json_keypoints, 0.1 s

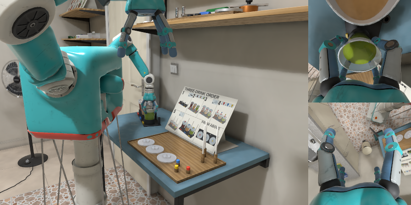R 301 -348 527, 0 0 -100, 54 84 0, 126, tips 0 -73 123, 72 0 123, 0 72 123, -72 0 123. L 193 622 94, 0 0 -100, 42 91 0, 72, tips 0 44 123, 43 0 123, 0 -41 123, -42 0 123. Base. Camera 374 -874 549, -10 96 -25, 99 10 0
{"right": {"points": [300.8, -347.8, 647.2, 261.9, -409.7, 527.2, 340.6, -286.7, 527.1], "thumb": [0.0, -72.6, 123.2], "index": [72.4, 0.0, 123.3], "middle": [0.0, 72.4, 123.3], "ring": [-72.4, 0.0, 123.3]}, "left": {"points": [192.9, 621.9, 214.3, 212.4, 663.8, 94.4, 173.9, 580.6, 94.1], "thumb": [0.0, 43.8, 123.1], "index": [42.8, 0.0, 122.7], "middle": [0.0, -41.3, 122.9], "ring": [-41.6, 0.0, 123.0]}, "base": [0.0, 0.0, 0.000]}

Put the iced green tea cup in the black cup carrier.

{"right": {"points": [300.8, -347.8, 647.1, 261.8, -409.7, 527.2, 340.6, -286.6, 527.0], "ring": [-72.3, 0.0, 123.3]}, "left": {"points": [192.3, 621.6, 211.1, 208.6, 656.9, 91.2, 176.3, 587.0, 91.0], "thumb": [0.0, 36.3, 122.3], "index": [21.8, -2.0, 118.8], "middle": [0.0, -22.1, 119.2], "ring": [-20.7, -2.0, 118.1]}, "base": [0.0, 0.1, 0.000]}
